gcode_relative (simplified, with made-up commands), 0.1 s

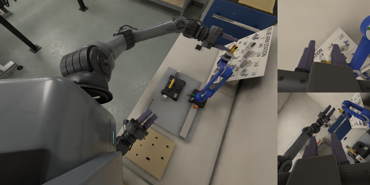R 233 145 993, 76 58 30, 61 -47 -64, 30. L 655 437 1082, 82 -57 0, -28 -40 -88, 37. Base. Head 85 68. Camera 165 56 1505, 3 37 -93, 100 -9 0

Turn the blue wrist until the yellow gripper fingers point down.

T2 G91 G1 X0.2 Y3.7 Z-2.3 A2.8 B-1.7 C0.0 S33.7
